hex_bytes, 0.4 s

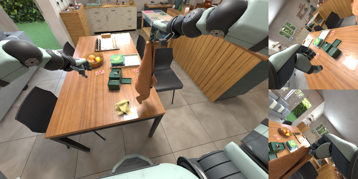R 83 196 465, -23 87 44, -41 -50 76, 0, tips 12 32 104, 18 41 105, 3 42 106, -11 39 102. L -257 346 410, 2 99 16, -11 16 -98, 38, tips 12 -14 105, 17 -64 105, 4 -65 106, -10 -64 102. Base. Head -10 50. Camera 1469, 0 77 64, 100 0 0

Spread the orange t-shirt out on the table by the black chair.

8038E9670800800800FFF8008008008008008008008008008008008007FD7B0634800800800891800800800800800800800800800800800800800800800800800
